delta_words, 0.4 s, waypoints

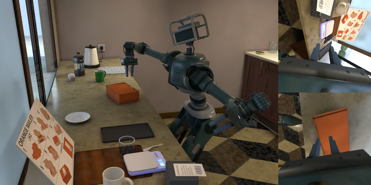R -69 515 1775, -1 99 -13, -87 -7 -48, 28. L 317 505 955, -82 57 3, -57 -82 2, 30. Base. Camera 692, 0 34 94, 100 0 0

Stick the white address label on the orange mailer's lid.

R right 0 L right 0 B499564499
